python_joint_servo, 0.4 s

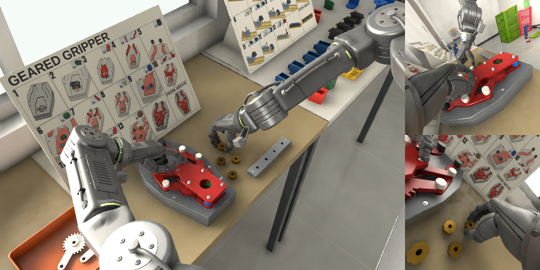R joints 98 53 -122 116 41 -58 89, 519 -219 16, 0 0 -100, 99 -10 0, 16, tips 13 26 104, 20 55 105, 6 54 105, -8 34 51, -18 33 45. L joints 79 3 -90 32 137 -81 -74, 557 -41 53, -32 -17 -93, 14 96 -22, 0, tips 27 -65 79, 24 -92 102, 4 -33 54, -8 -31 50, -19 -31 46. Torso joints 606. Base. Camera 199 316 701, 40 -56 -72, -80 -59 1
right.servo_j([1.715, 0.931, -2.128, 2.025, 0.724, -1.005, 1.558])
right.gripper.move(0.016)
right.move_thumb(0.013, 0.026, 0.104)
right.move_index(0.020, 0.055, 0.105)
right.move_middle(0.006, 0.054, 0.105)
right.move_ring(-0.008, 0.034, 0.051)
right.move_little(-0.018, 0.033, 0.045)
left.servo_j([1.374, 0.049, -1.562, 0.554, 2.394, -1.411, -1.296])
left.gripper.move(0.000)
left.move_thumb(0.027, -0.065, 0.079)
left.move_index(0.024, -0.092, 0.102)
left.move_middle(0.004, -0.033, 0.054)
left.move_ring(-0.008, -0.031, 0.050)
left.move_little(-0.019, -0.031, 0.046)
torso.move(0.606)
base.move(0.000, 0.000, 0.000)

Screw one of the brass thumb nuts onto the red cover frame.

right.servo_j([1.881, 0.975, -2.183, 2.034, 0.976, -0.747, 1.047])
right.gripper.move(0.002)
right.move_thumb(0.014, 0.035, 0.101)
right.move_index(0.019, 0.051, 0.104)
right.move_middle(0.005, 0.050, 0.104)
right.move_ring(-0.008, 0.034, 0.049)
right.move_little(-0.017, 0.033, 0.044)
left.servo_j([1.376, 0.046, -1.571, 0.552, 2.384, -1.407, -1.292])
left.move_index(0.022, -0.083, 0.105)
left.move_ring(-0.008, -0.032, 0.049)
left.move_little(-0.018, -0.031, 0.046)
